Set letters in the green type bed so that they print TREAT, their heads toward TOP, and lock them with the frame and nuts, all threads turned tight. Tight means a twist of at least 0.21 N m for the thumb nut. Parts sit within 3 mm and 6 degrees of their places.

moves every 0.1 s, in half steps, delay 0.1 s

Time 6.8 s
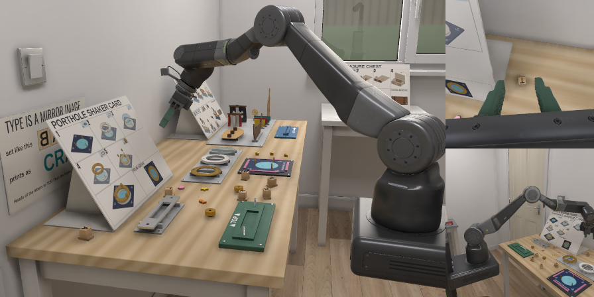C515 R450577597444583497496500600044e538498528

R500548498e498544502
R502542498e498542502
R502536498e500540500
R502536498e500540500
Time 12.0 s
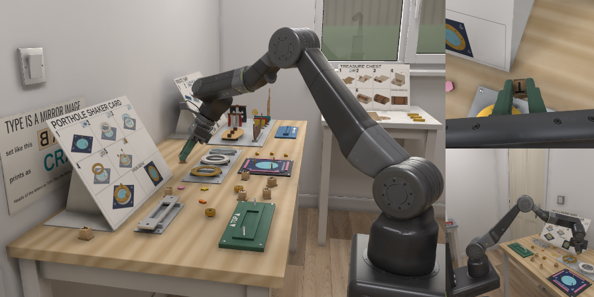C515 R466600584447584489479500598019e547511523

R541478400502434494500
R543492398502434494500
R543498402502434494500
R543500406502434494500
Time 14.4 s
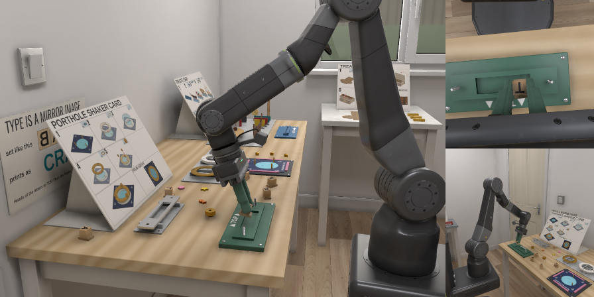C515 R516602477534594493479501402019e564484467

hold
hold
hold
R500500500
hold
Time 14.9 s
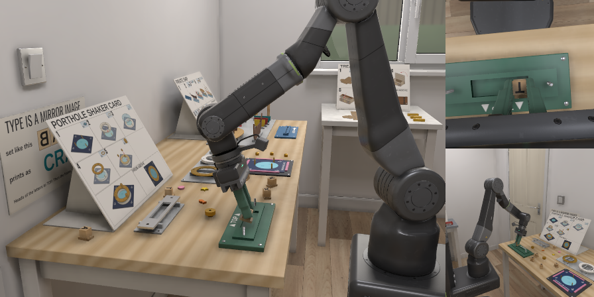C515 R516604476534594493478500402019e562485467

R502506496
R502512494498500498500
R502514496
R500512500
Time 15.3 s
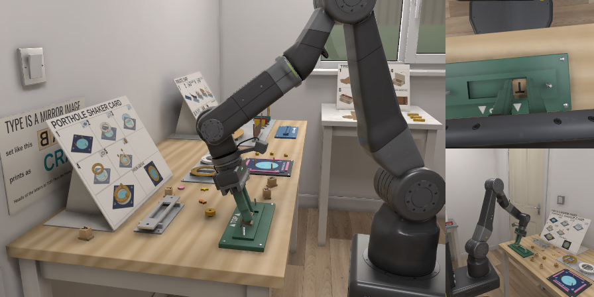C515 R516606475535593492478500402019e561486467

R504506500
R508502498500500498500
R506502498497500488500
R500502500495500476500
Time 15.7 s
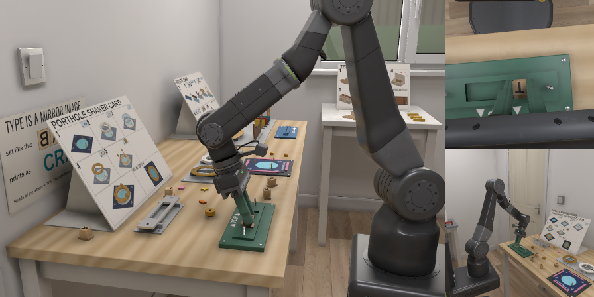C515 R517608475536593492478500402019e559486466

R496506500494500468500
R496506500494500470500
R498504500495500482500
hold
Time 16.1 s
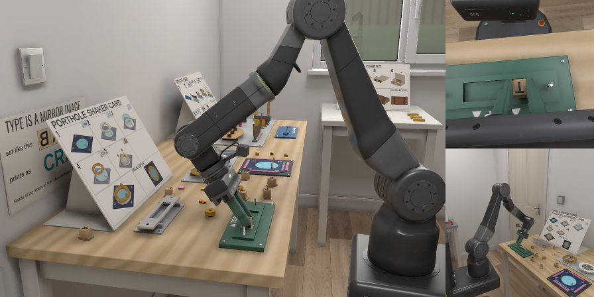C515 R516609475555582488478500402019e547493467

hold
R502498500500500500500
hold
hold
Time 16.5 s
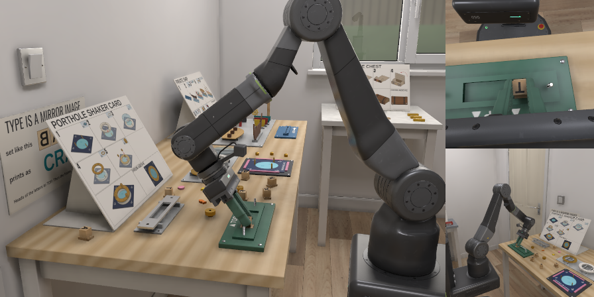C515 R516608475556582487478500402019e545494467

hold
R502500500500500500521
hold
hold
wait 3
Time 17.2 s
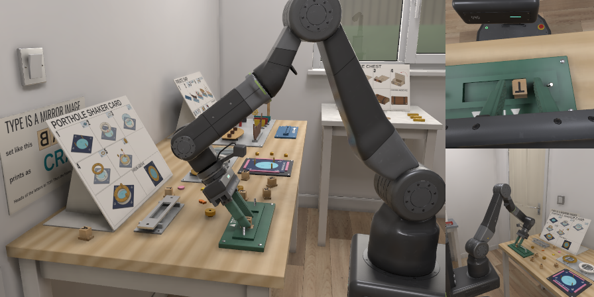C515 R516609475557582487478500402040e545494467

R502496500
R498482500500506502500
R492466498500514502500
R478464493502530502500
R463472488502550502500
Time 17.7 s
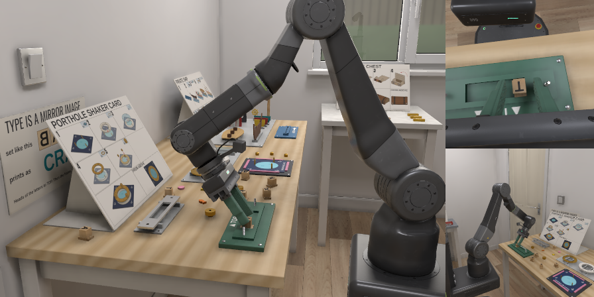C515 R515605475555582485473500404040e548492468

R455480488500560504500
R450486489500564504500
R448492489502564502500
R449496487502564502500
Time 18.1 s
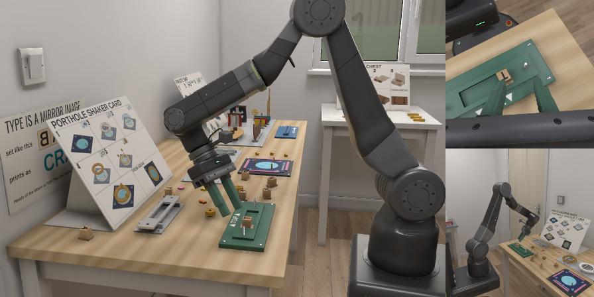C515 R505600472542583465436500423040e549492472

R450496489502564502500
R450496491504566502500
R450498493504566502500
R452500494502564502500
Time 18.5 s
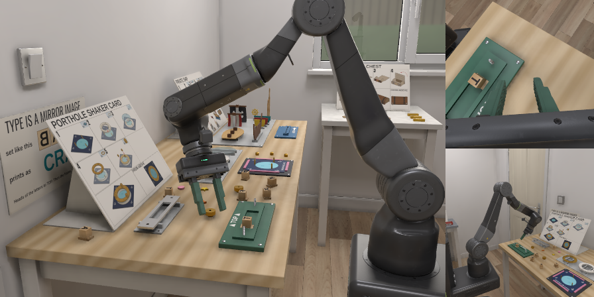C515 R493600470520585451407500462040e550491475

R454500496502564502500
R454498496504564500500
R452498496504564500500
R454498498504564500500
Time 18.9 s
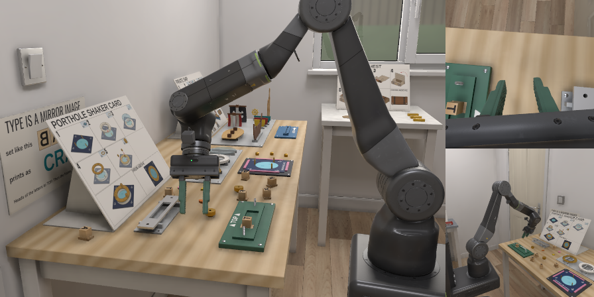C515 R483600469495586449401500511040e554489475

R456498500504566500500
R456498500502566500500
R458500500502564500500
R458498502504564498500
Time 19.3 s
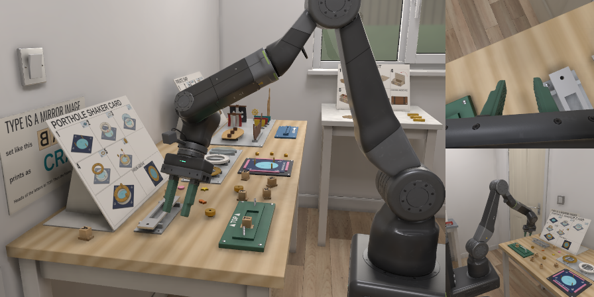C515 R472600469472587459418500557040e557488473

R460498502502566498500
R460500502502566498500
R462500504502564498500
R462498502502564498500
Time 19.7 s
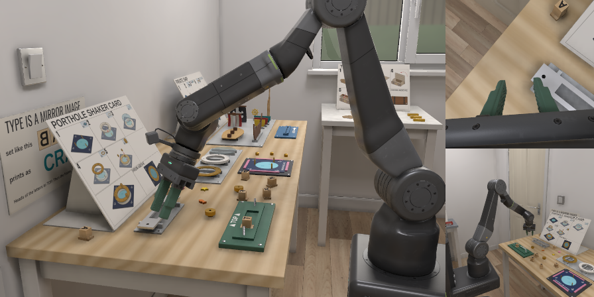C515 R463600469459588479454500589040e557487468

R462498502500566498500
R464500502500566498500
R464500504500566498500
R464498504500566498500
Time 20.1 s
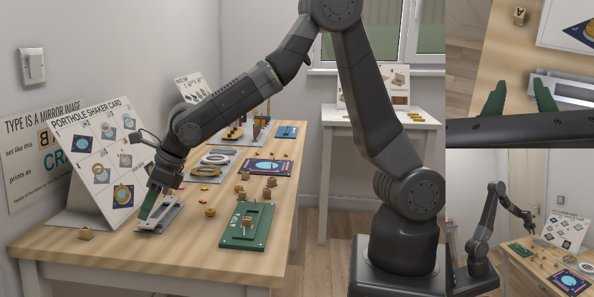C515 R454600470456590500501500600040e552490462

R466498504498566498500
R466500502498566498500
R466500502498566498500
R466498500498566498500
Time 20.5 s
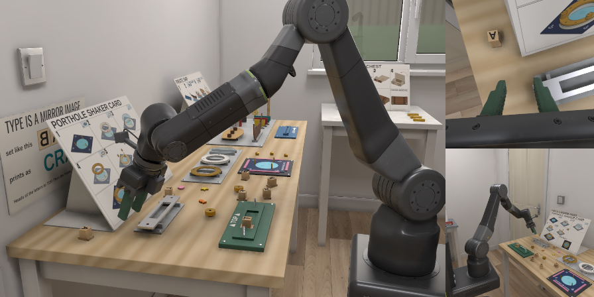C515 R446600470463591520549500587040e544495457

R468498500498564498500
R468498500498564498500
R466500500498566500500
R464502498496566500500
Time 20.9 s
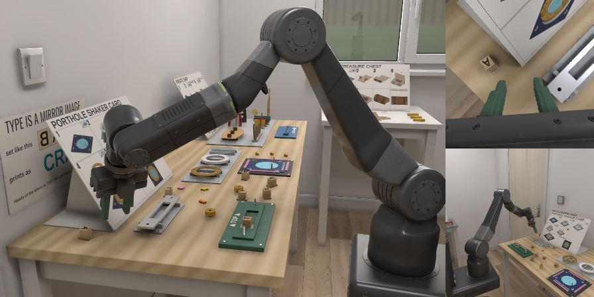C515 R438600470479592534584500554040e533505453

R462502496496564500500
R462504496498564500500
R462508496498562500500
R462512498496560500500
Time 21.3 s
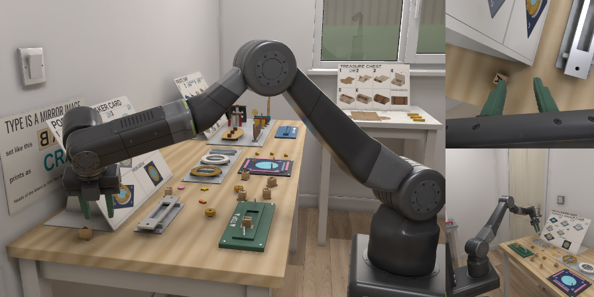C515 R430601469497592538600500507040e519520450

R466520500496554502500
R474528501498544502500
R484534503500526502500
R494538506
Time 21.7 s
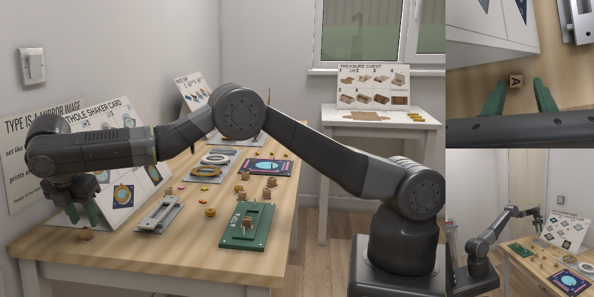C515 R422606469512593534594500467040e507540450

R502526504
hold
hold
hold
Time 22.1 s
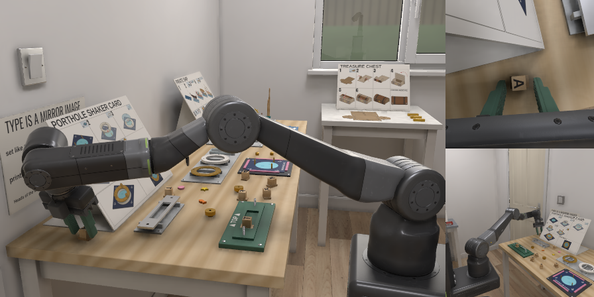C515 R421612469513593534593500463040e505544450

hold
hold
R502498502
R502498506
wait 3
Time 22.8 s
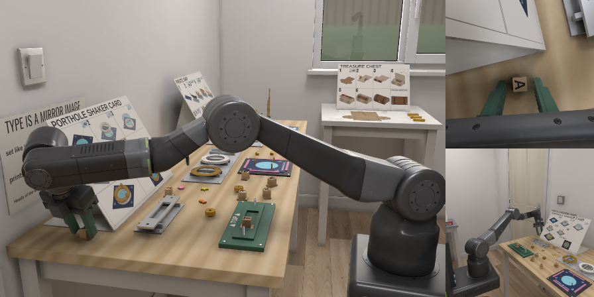C515 R421612470513593534593501463040e505544451

R502496500498500500471
hold
R502498500
hold
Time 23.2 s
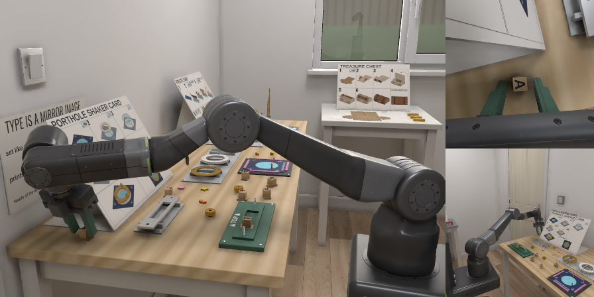C515 R421611470513594533593500463040e505544451

hold
hold
hold
R504494502
R504474502500494500500
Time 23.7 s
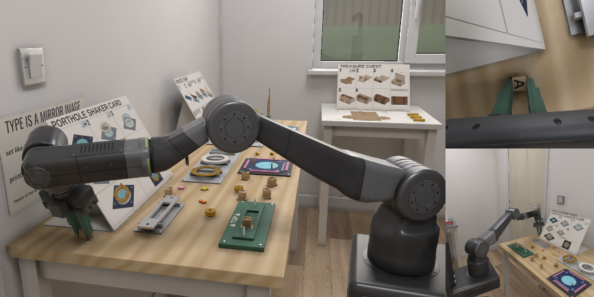C515 R421611470513594533593500463019e505544451

R504452500500486498500
R512434499500468498500
R524434497500450498500
R544452494500440498500
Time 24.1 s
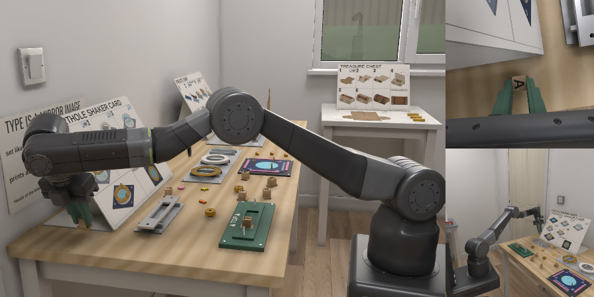C515 R422603470510593534597499475019e508537451

R560478493500436498500
R568492499500436498500
R568496505498438498500
R566500509500438496500
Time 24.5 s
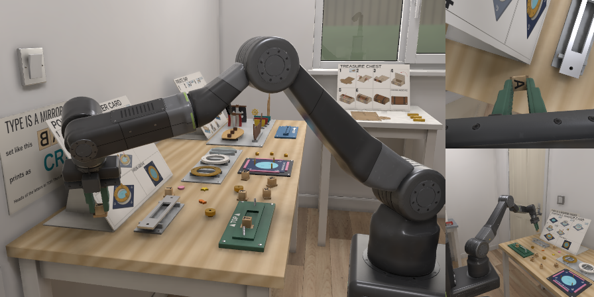C515 R433596469494593536597498523019e524513451

R564498511500438496500
R562498511500438498500
R562498511502438498500
R562498511502436498500
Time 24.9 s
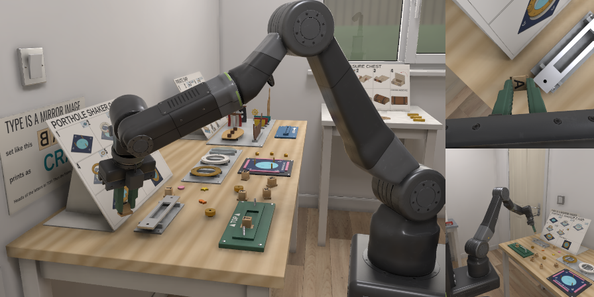C515 R447597471480593529576496565019e540499455

R559498513502436498500
R559498513502438498500
R560498511502438498500
R562496509502438500500
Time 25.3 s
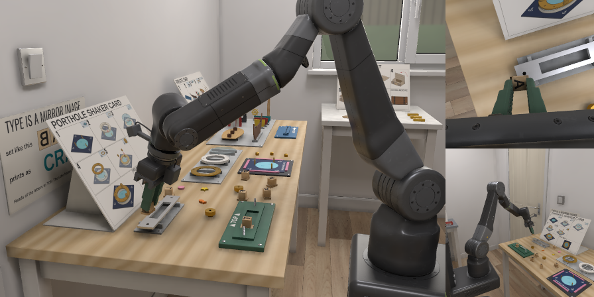C515 R460597473469593519537494593019e553490460

R562498509502436500500
R562498509504436498500
R564498511504436498500
R566498511502436500500
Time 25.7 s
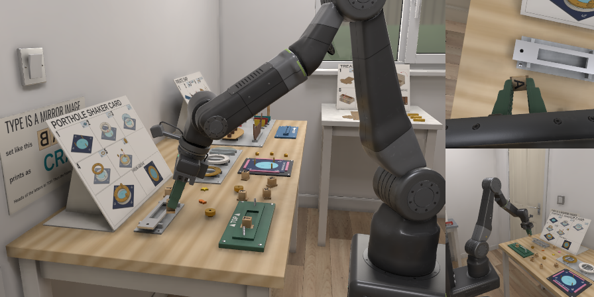C515 R473596475464593504490491599019e565484464

R566500511502436500500
R566500509502436500500
R570498510502436500500
R572498512502436502500
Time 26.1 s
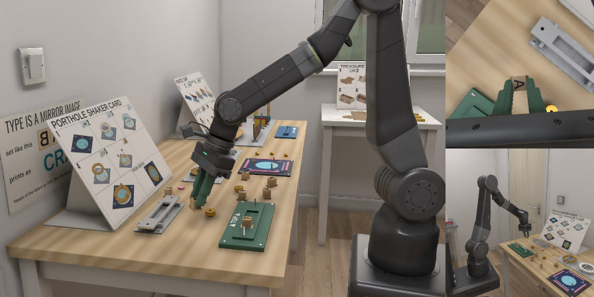C515 R487597477465593488445490583019e576480468

R575500512502436502500
R575502512502438502500
R575506514502440502500
R571512514502448502500
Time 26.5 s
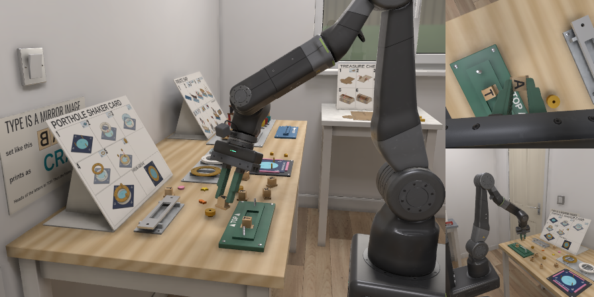C515 R503597480472592474414487549019e584479471

R562520511502462500500
R540530506502478500500
R520534503
R508522502
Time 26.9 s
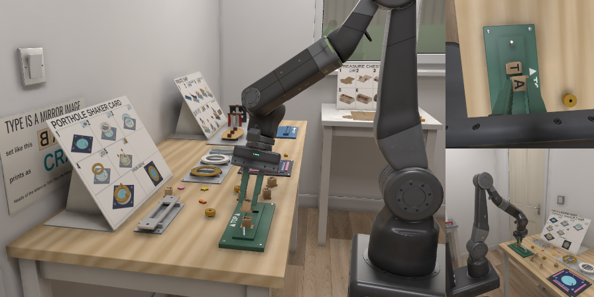C515 R516601482479592468404486522019e585478473

hold
hold
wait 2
R500500500
R498502498
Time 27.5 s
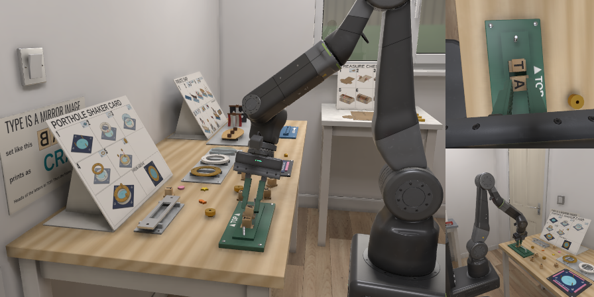C515 R516604482479593468403486521019e583479473

hold
hold
hold
R502504496
R500510492
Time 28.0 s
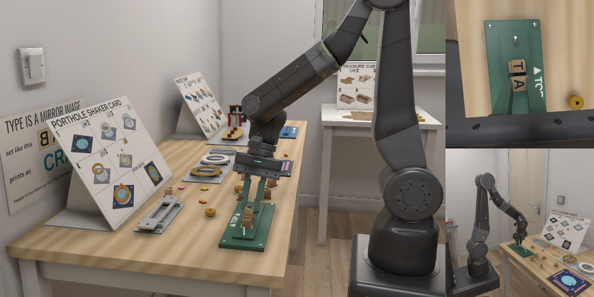C515 R516604482479593468403486522019e583479473

R500512492
R500510496502500500500
R504506498
R506504498500500498500
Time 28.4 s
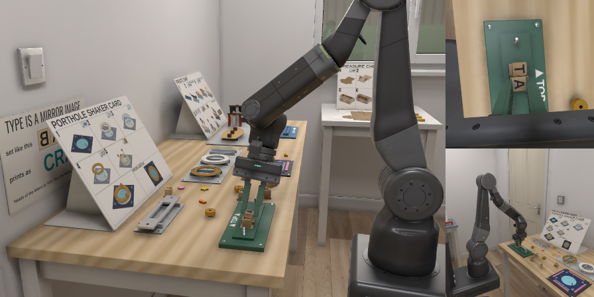C515 R516607481479593469403486521019e581479473

R502504500497500490500
R500506500495500482500
R500508500497500480500
R500506500497500486500
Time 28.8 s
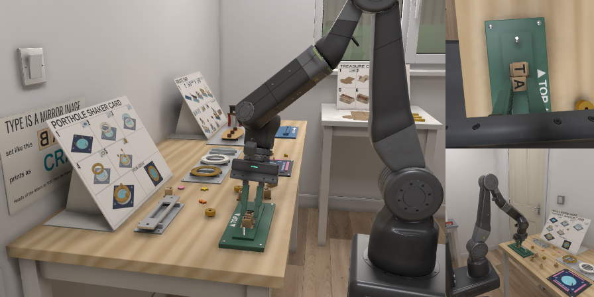C515 R516608481487593467403495522019e578480474

R500502500498500492500
hold
hold
R500500500500500500521
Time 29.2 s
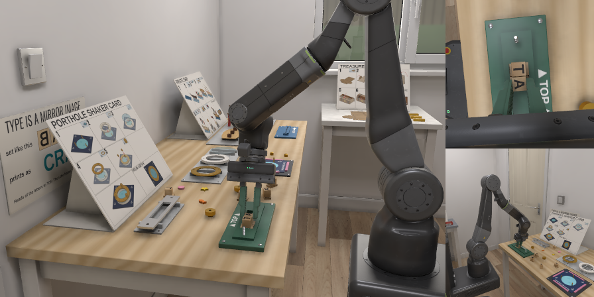C515 R516608481493594466402500522019e574481475

hold
hold
hold
hold
hold
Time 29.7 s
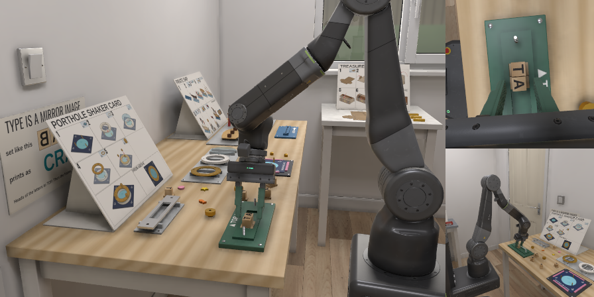C515 R516608481493594466402500522040e574481475

R502496502
R504478508500506500500
R505462516500514500500
R512464539500530502500
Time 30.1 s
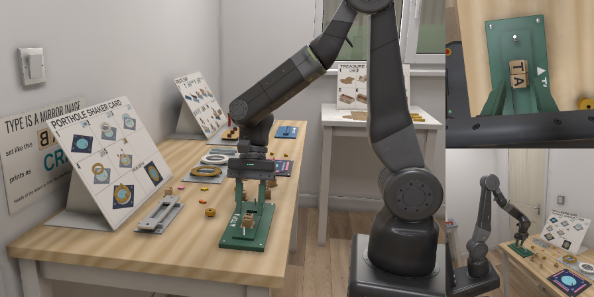C515 R516605482492594466403500525040e575481475

R517476559498548502500
R519486569498558500500
R519494569500560500500
R519496567500560500500
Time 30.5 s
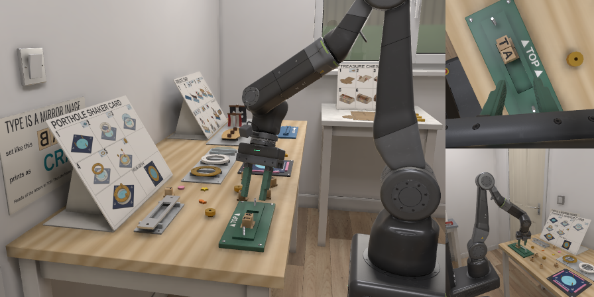C515 R520601495479593471419500558040e584479475

R519498567500560500500
R517500567500562500500
R517500565500562500500
R519500563502560500500
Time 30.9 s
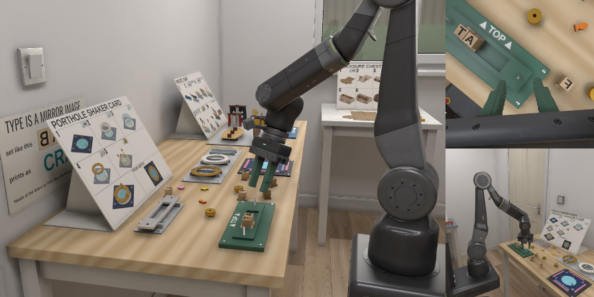C515 R523600510468593482454501589040e589478476

R519500563502560500500
R519500565500560500500
R519500565500562500500
R521500565502562500500
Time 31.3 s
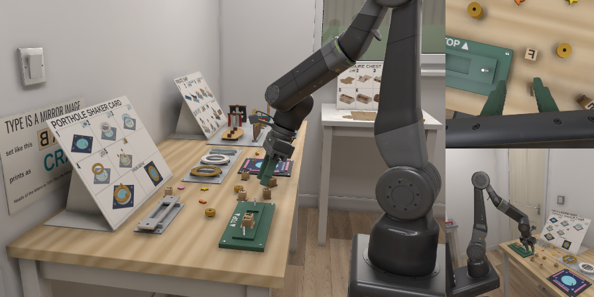C515 R528600524463593498498501600040e591478477

R523500565502560500500
R523502567502560500500
R522504571502562500500
R522510571502560500500
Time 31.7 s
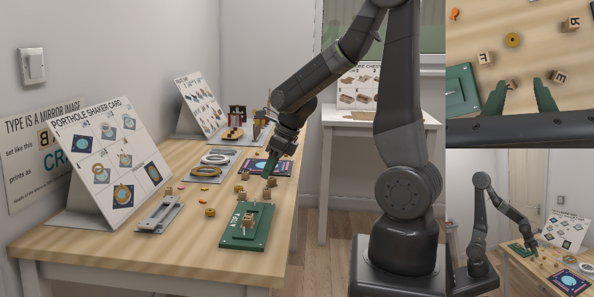C515 R532601539466593515543501590040e590478479

R523516569502556500500
R517526559502546500500
R512536545502534500500
R505540526502518500500
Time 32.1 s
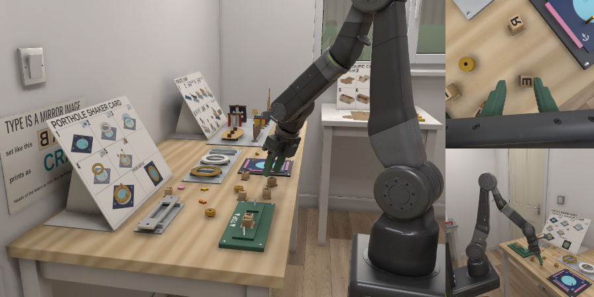C515 R537605553474593527574501567040e585480485

R499538512
R500522504
hold
hold
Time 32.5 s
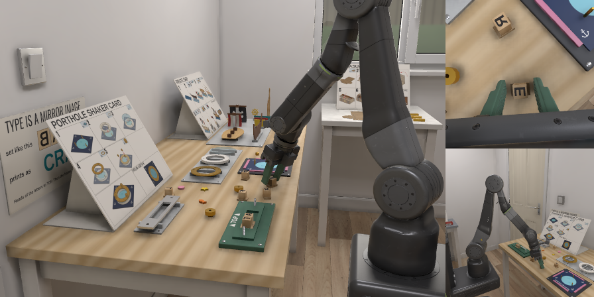C515 R537612556476592529577500564040e578482492

hold
R500500498500500500471
hold
R502498498
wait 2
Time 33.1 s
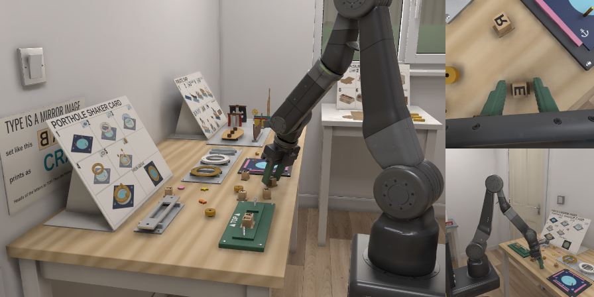C515 R537612555476592529577500564032e578482492

hold
hold
R500496500
R500474498500502500500
R498450492500508502500
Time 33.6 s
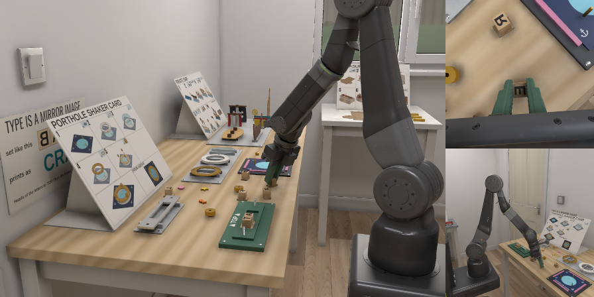C515 R537611555476592529577500564019e578482492

R490438463498520502500
R481438431498530504500
R475456405498538504500
R469480390496544506500
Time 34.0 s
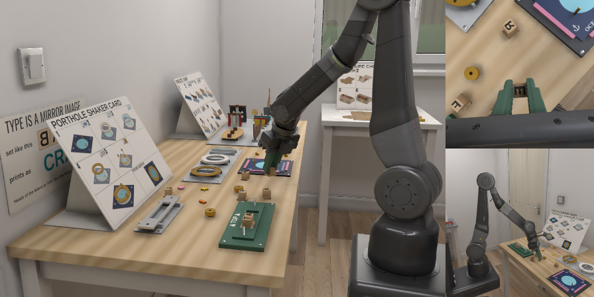C515 R535599548478592532585502552019e588479480

R466494386496546508500
R466500384498548508500
R468502382498548508500
R468502384498546508500
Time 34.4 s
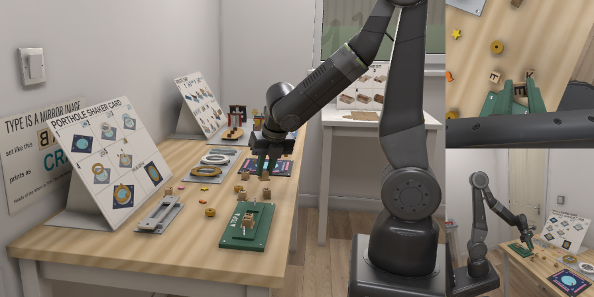C515 R528596524486592537598507520019e592477472

R468504388498542508500
R469508392498538506500
R475516407498530504500
R480526427498522504500
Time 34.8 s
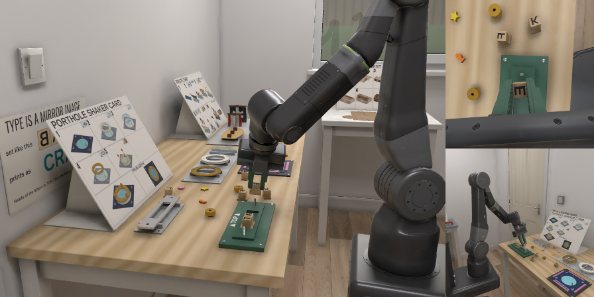C515 R521597499493591541599513488019e588478467

R488534455
R495536480
R498524494
R500508498498500500500
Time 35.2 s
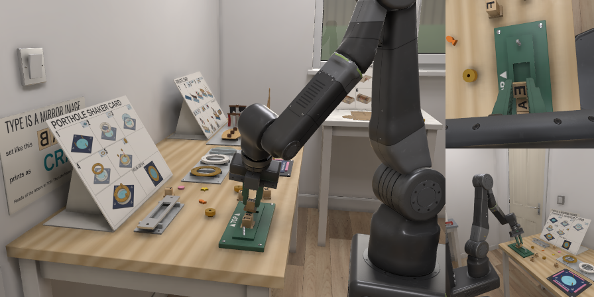C515 R518603489496591541597514479019e579480463

hold
hold
R500506496502500500500
R498512492504500500500
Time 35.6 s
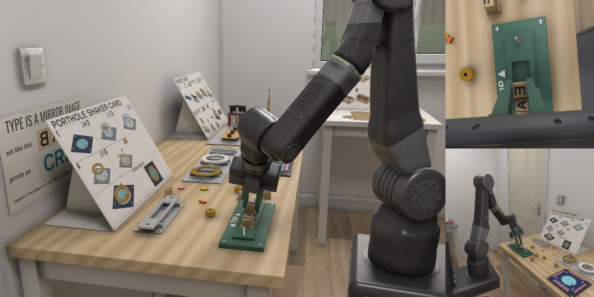C515 R518604488496592540597514479019e578480463

R498514492504500498500
R500510496
R504506498
hold
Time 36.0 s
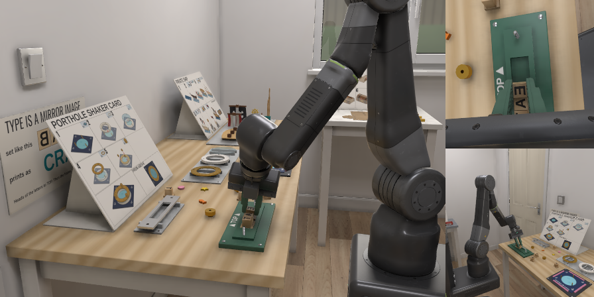C515 R517607487496591542597514479019e575481462

R502504500496500492500
R500506500495500482500
R500506500497500482500
R498506500497500486500
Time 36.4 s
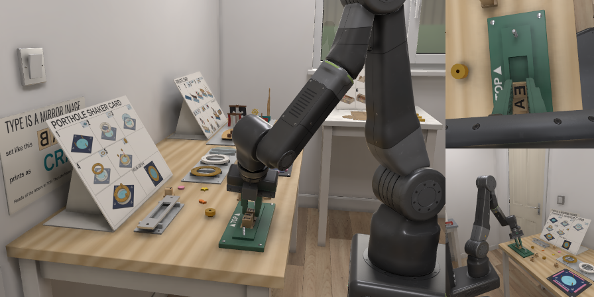C515 R517608487502591540597507479019e572482461

hold
hold
R502500500500500500500
hold
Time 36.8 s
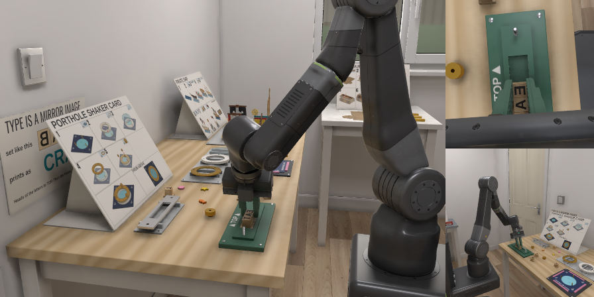C515 R517609487508592539598500478019e569483461

R500500502500500500521
hold
hold
R502500500
hold
